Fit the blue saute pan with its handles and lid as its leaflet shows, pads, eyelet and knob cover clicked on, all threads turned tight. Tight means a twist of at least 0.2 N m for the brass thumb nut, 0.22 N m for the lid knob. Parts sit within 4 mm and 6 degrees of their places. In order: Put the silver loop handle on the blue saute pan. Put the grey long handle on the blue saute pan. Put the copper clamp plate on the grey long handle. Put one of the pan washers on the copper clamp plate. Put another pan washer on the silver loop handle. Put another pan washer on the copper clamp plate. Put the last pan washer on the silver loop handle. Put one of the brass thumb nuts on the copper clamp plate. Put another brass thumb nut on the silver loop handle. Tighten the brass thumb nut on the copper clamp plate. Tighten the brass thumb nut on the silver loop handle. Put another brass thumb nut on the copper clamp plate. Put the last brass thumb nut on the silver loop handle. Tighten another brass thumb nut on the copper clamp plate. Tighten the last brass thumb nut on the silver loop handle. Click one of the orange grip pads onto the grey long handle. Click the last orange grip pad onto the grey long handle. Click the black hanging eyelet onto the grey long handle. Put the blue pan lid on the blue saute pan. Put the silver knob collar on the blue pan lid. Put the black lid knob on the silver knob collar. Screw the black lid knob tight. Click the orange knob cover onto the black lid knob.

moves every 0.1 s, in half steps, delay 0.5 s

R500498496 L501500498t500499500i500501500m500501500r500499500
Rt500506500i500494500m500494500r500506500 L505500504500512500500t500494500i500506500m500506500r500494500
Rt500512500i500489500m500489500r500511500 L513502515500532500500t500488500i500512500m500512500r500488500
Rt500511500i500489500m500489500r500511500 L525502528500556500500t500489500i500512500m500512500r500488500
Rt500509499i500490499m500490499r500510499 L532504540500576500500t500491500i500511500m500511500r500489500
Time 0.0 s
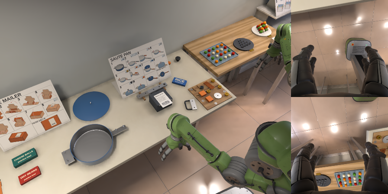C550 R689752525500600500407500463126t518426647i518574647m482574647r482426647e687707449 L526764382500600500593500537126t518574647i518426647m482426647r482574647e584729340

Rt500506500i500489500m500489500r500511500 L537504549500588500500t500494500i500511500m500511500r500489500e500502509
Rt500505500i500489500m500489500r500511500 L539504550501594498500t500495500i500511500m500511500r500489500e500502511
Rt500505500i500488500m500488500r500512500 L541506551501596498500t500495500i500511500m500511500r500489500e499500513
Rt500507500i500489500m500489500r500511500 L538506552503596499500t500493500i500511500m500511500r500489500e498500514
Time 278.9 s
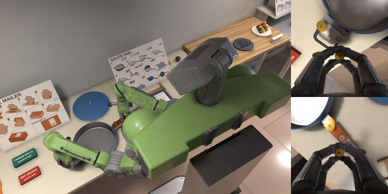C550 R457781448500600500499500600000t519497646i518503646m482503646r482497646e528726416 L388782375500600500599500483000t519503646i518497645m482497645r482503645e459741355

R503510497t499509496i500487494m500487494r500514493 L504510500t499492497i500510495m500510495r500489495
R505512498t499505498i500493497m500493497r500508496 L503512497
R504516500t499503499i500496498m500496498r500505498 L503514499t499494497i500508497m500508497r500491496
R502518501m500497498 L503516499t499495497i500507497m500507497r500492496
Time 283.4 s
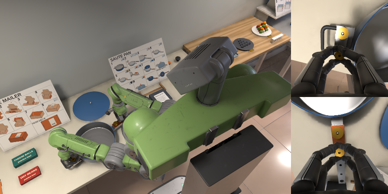C550 R451788451500600500438500578000t519495647i518502646m482505647r482498645e521731419 L388790383500600500567500574000t519500645i518493648m482499645r482506648e461726357

R504500502500410500500t499498498i500502498m500499497r500497499 L500498500500412500500t499506500i500502496m500497499r500499497
R504500502500384500500t499490500i500511500m500509500r500489501 L500498500500388500500t499513501i500492499m500488501r500509499
R504500500500376500500t499488501i500513501m500511501r500487501 L502498501502382501500t499513502i500489501m500487502r500512501
R504498500502376501500t499488502i500513502m500512502r500487502e497498501 L502496501501382503500t500512502i500488502m500487502r500513502e500510500
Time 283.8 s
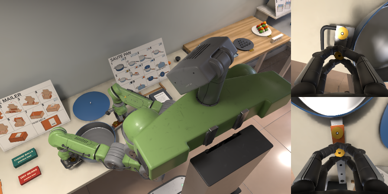C550 R451788450500600500438500578000t519496647i518502646m482505647r482499645e522731419 L388789383500600500567500574000t519500645i518493648m482499645r482505647e461726357

R502498501502376501500t500494501i500510502m500505501r500493501 L503498499500382500500t500505500i500491501m500491501r500509501
R501498498500378500500t500499500i500503500r500498500 L503498499500382500500t500501500i500497500m500497500r500502500
R502498496500378500500t500502500i500499500 L501498498500382500500i500501500m500501500r500499500
R503498497500378500500r500501500 L503498499500384500500
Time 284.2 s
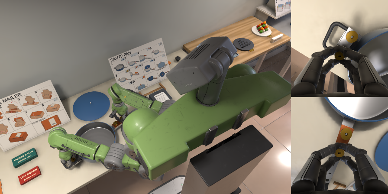C550 R451789451500600500407500537000t519494645i518505645m482505645r482496645e522731419 L388790383500600500522500598000t519506645i518495645m482495645r482505645e461728357

R504498500500380500500i500498500 L503498499500384500500m500502500
R503496499500380500500 L503498499500384500500
R503498499502380501500i500499500 L503498499500384500500
R503500499502380501500 L503498499500384500500
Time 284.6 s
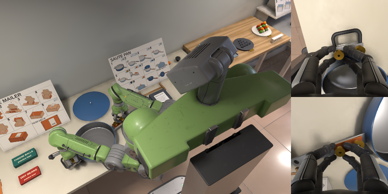C550 R451789451500600500413500451019t518483647i518518647m482515647r482484647e522730419 L388790384500600500441500581018t518516647i518483647m482482647r482517647e461731357

R503498499500378500500 L503498499502382501500
R503496499500378500500 L503498499502382501500
R503498499502378501500 L503498499500384500500
R504500500502378501500 L502496501501384498500
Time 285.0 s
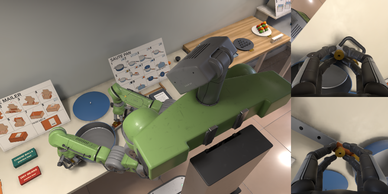C550 R451789451500600499483499401014t518485647i518516647m482515647r482485647e522729419 L388790384500600500400500509015t518515647i518485647m482485647r482515647e461734358

R503498499500380500500 L503498499501384498500
R503498499500380500500 L503498499500384500500
R503498499500380500500 L503498499500384500500
R503498499500378500500 L503498499500382500500
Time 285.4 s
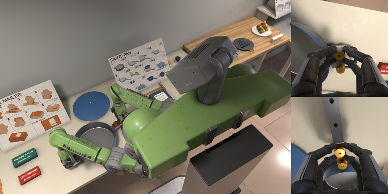C550 R451788451500600500565500424014t518485647i518515647m482515647r482485647e522728419 L388790383499600500428500431015t518515647i518485647m482485647r482515647e461738357

R503498499500378500500 L503498499502382501500
R504498500500380500500 L503498499502384501500
R504498500499380502500t500503500i500498500m500497500r500502500 L503498499500384500500t500497500i500502500m500502500r500498500
R503498499499380502500t500506500i500495500m500494500r500505500 L503498499500384500500t500494500i500505500m500505500r500495500
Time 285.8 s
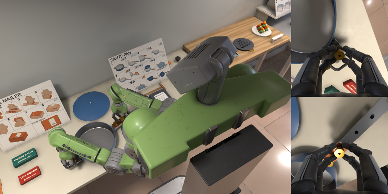C550 R451789451500600500600500502014t518485647i518515647m482515647r482485647e522727419 L388790384500600500504500400015t518515647i518485647m482485647r482515647e460740358

R503498499502384501500i500495500r500505500 L503498499500390500500i500505500r500495500
R503498499502424501500t500506500i500495500m500494500r500505500 L503498499500428500500t500494500i500505500m500505500r500495500
R504500500500478500500i500495500m500494500r500505500 L503498499500478500500t500494500i500505500m500505500r500494500
R504498500500540500500t500500499i500495500m500494500r500506500 L504498500500540500500t500499500i500505500m500505500r500500499
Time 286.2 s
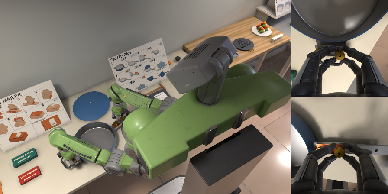C550 R451789451500600500562500578014t518485647i518515647m482515647r482485647e521725419 L388790384500600500578501437015t518515647i518485647m482485647r482515647e459743358

R504498500500588500500t500501499i500497499m500498499r500504499 L503498499500590500500i500505500m500505500r500501500
R503500499500614500500t500507497i500493497m500492496r500507497 L502498501500614500500t500495497i500506497m500505497r500493497
R503498499500622500500t500513496i500488494m500486493r500512494 L502498501500620500500t500489496i500511494m500510495r500486495
R503498499499624502500t500514494i500485492m500483491r500516491 L503498499500622500500t500486494i500516491m500514492r500481492
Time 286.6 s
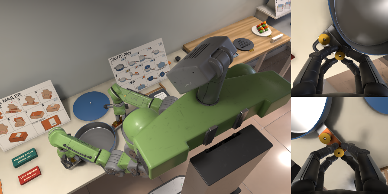C550 R451789451500600500492500600003t518491647i518510647m482510647r482489647e522723419 L388790383500600500600500504004t518510647i518490647m482489647r482511647e459745358

R503498499499622502500r500515492 L503496499500624500500i500515492r500483492
R502496501500622500500 L503496499500624500500i500516492
R502496501500624500500 L502498501501624503500
R502496501500622500500 L502496501501622503500
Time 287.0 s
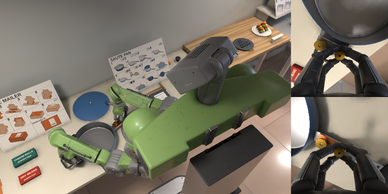C550 R451789451500600500542500591000t519492647i518506646m482506647r482493647e522724419 L388790384500600500589500455000t518508647i518494647m482495646r482509646e459744358

R504496502500622500500m500486493 L503496499500622500500
R502496501500622500500 L503498499498622499500
R502496501500624500500 L503496499499622502500
R504496502500624500500 L502496501499622502500
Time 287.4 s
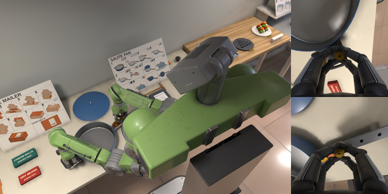C550 R451789450500600500597500525000t519496646i518503644m482503645r482496645e522726419 L388790384500600500521500402000t519505646i518494646m482495645r482507646e459742358

R504496502500622500500 L502498501500622500500
R504496502500622500500 L503496499500622500500
R504496502500624500500 L503496499499624502500
R504496502500624500500 L502496501499624502500
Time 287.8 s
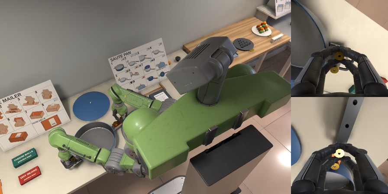C550 R451789450500600500580500440000t519496646i518503644m482503645r482497645e522728419 L388790383500600500437500422000t519504646i518493646m482495645r482506646e460739358

R504496500500622500500 L502496501500622500500
R504496500500622500500 L503496499500622500500
R504498502500622500500 L503496499502622501500
R504496502500622500500 L503498499502622501500
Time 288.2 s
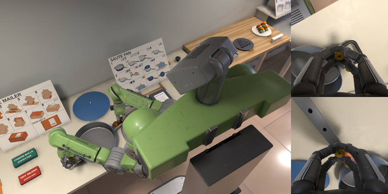C550 R451789450500600500504500400000t519497645i518503645m482504646r482497644e522729419 L388790383500600500400500500000t519504646i518493646m482495645r482506646e460737358

R504496500500624500500 L502498501499624502500
R502498501500624500500e497502501 L502496501499624502500e499458502
R502498501500622500500 L502496501500622500500
R504496502500622500500 L503496499500622500500
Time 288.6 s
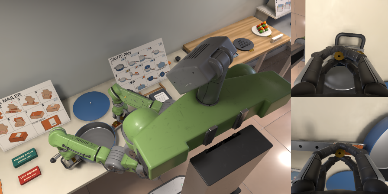C550 R451789451500600500424500435000t519497645i518504645m482504646r482497644e522730419 L388790384500600500437500578000t519504646i518493646m482495645r482506646e461734358

R504498500499618502500 L503498499500618500500
R504498502499578502500 L502498501500578500500
R504496500500532500500 L502496501502532501500
hold
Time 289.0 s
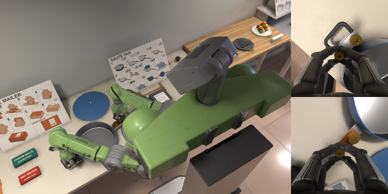C550 R451789451500600500402500518000t519497645i518504645m482504646r482497644e521731419 L388790384500600500521500598000t519504646i518493646m482495645r482506646e461729357

hold
R504498500500450500500 L503496499500448500500
R504498500500400500500t499505497i500492496m500490495r500507497 L502496501500400500500t500494496i500511494m500509495r500489494
R504496500500378500500t499495500i500502500m500502499r500498500 L502498501500378500500t500503499i500500498m500499499r500499498
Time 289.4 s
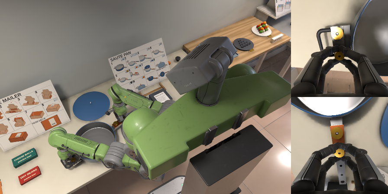C550 R451789451500600500441500581000t519496646i518503645m482504646r482497644e522731419 L388790384500600500583500556000t519504646i518493646m482495645r482506646e461724357

R504496500500376500500t499488502i500510502m500512502r500490502 L502496501500376500500t500511501i500490501m500490501r500509501
R504498500500374500500t499487502i500511502m500513502r500489502 L503496499500374500500t500512502i500488502m500489502r500512502
R504498500500376500500t499489502i500510502m500513502r500489502 L503496499500376500500t500510502i500488503m500489502r500512503
R503500499500378500500i500507501r500495501 L502498501500376500500t500504501i500495501m500494501r500509502
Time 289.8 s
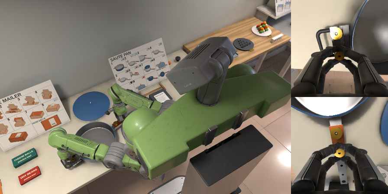C550 R451789451500600500434500575000t519498645i518504645m482503645r482496644e521731419 L388790383500600500577500563000t519504646i518494646m482495645r482506646e461725357

R500498500500378500500t500499500i500502500m500502500r500499500 L502500501500376500500t500501500m500499500r500502500
R501500498500376500500t500501500i500499500m500499500 L503500499500378500500t500499500m500501500r500499500
R503498497500376500500t500502500 L505498498500378500500
R505498498500378500500 L503496497500378500500
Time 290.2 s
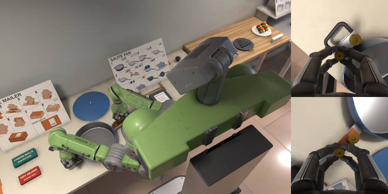C550 R451789451500600500400500496007t519488646i518511646m482510646r482489646e521731419 L388790384500600500500500600007t519512646i518489645m482489646r482510645e461729357

R503496499500378500500e497496501 L503498499500378500500e495508502
R503498499500378500500 L503498499500378500500
R503500499500378500500 L502498501500378500500
R503498499500378500500 L502498501500378500500
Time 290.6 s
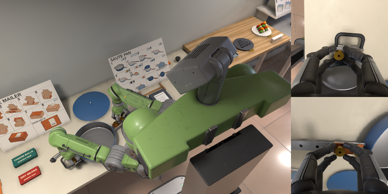C550 R450789451500600500440500420017t518484647i518517647m482516647r482484647e521730419 L388790384500600500422500563015t519516647i518484647m482484647r482517647e461732357

R504498500502376501500 L503498499503378499500
R504498500502376501500 L503498499502378501500
R503498499500378500500 L503496499500378500500
R503498499500378500500 L504498500500378500500
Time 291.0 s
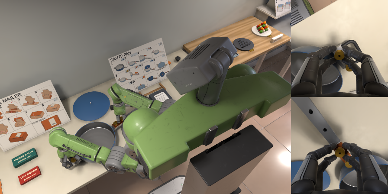C550 R451789451500600500525500403014t518485647i518515647m482515647r482485647e521729419 L388790383500600500402500479015t519515647i518485647m482485647r482516647e461735358

R503498499500378500500 L503498499500378500500
R503498499500378500500 L503498499500378500500
R503498499500378500500 L503498499502376501500
R503498497500378500500 L503498499502378501500
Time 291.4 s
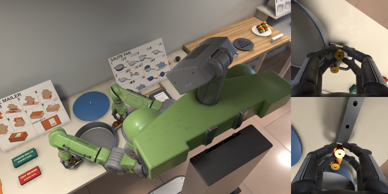C550 R451789451500600500591500459014t518485647i518515647m482515647r482485647e522729419 L388790384499600500455500411015t519515647i518485647m482485647r482515647e460739358

R503498497500378500500t500504500i500496500m500497500r500503500 L503498499503378499500t500497500i500503500m500503500r500496500
R503498499500376500500t500506500i500494500m500494500r500505500 L503498499501378498500t500495500i500505500m500505500r500494500
R504498502500384500500t500506500i500494500r500505500 L503498499500386500500t500495500m500505500
R504498500499428502500t500506500i500493500m500494500r500505500 L503498499500428500500t500495500i500505500m500505500r500494500
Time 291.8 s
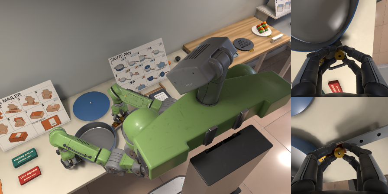C550 R451789451500600500590500544014t518485647i518515647m482515647r482485647e522727419 L388790384500600500541500409015t519515647i518485647m482485647r482515647e460742358

R504498500499484502500t500506500i500493500m500494500r500505500 L503498499500484500500t500495500i500505500m500505500r500494500
R504498500500546500500t500503499i500497499m500497499r500501499 L503498499500546500500t500495500i500505500m500505500r500499500
R504498500500592500500t500505497i500493496m500493497r500507497 L503498499499592502500i500505500m500505500r500500499
R503500499500616500500t500509495i500487493m500488494r500512494 L503498499499616502500t499496498i500506497m500506497r500492496
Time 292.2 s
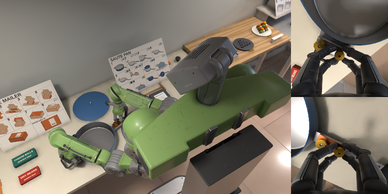C550 R451789451500600500522500598008t518488647i518512647m482513647r482487647e522725419 L388790384500600500597500474010t519512647i518487647m482487647r482513647e459744358

R503498499500622500500t500513494i500482491m500484492r500517492 L504498500500622500500t499491496i500513494m500512494r500484494
R503498499500624500500i500484492 L503498499500624500500t500487494i500518491m500516492r500479491
R502496501500624500500r500512494 L502496501500622500500t500488494m500516492
R502496501500624500500i500484492 L502496501500622500500
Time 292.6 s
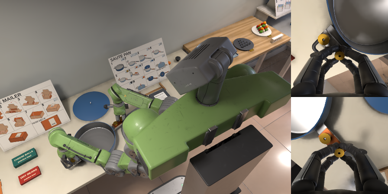C550 R451789451500600500504500600000t519492648i518507648m482508647r482491647e522725419 L388790384500600500600500492000t519507647i518491647m482492647r482509648e459745358

R502498501500622500500 L502498501500624500500
R502498501500622500500 L502498501499624502500
R504496502500622500500 L503496499499622502500
R504496502502624501500 L503496499500622500500
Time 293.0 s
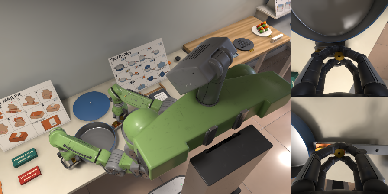C550 R451789450500600500578500562000t519494646i518505646m482503645r482497644e522727419 L388790383500600500558500419000t519504646i518493647m482495646r482506647e459743358

R504498502502624501500 L503498499500622500500
R504498502500622500500e497504501 L503496499499624502500e503468499
R504496502499622502500m500486493 L504496500499624502500
R504496502500624500500 L504498502500622500500
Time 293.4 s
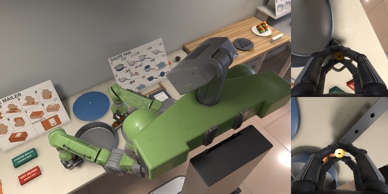C550 R451789450500600500598500478000t519494647i518505646m482504645r482497644e521728419 L388790384500600500473500404000t519504646i518493647m482495646r482506647e460741358

R504498502500624500500 L503498499500622500500
R504498502500624500500 L503496499500622500500
R504498500499622502500i500486493m500484492 L503496499499622502500
R504498500500622500500 L503498499499622502500
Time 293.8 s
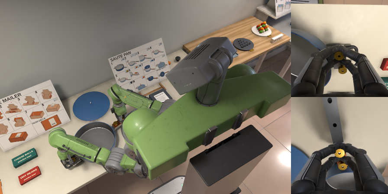C550 R451789450500600500545500410000t519496646i518503645m482505646r482498644e522730419 L388790383500600500408500460000t519504646i518493647m482495646r482506647e460737358

R504498502500622500500 L503498499500624500500
R502498501500622500500r500511495 L503498499500624500500
R502498501500624500500t499510495 L503498499502622501500
R504498502500624500500 L503496499500622500500
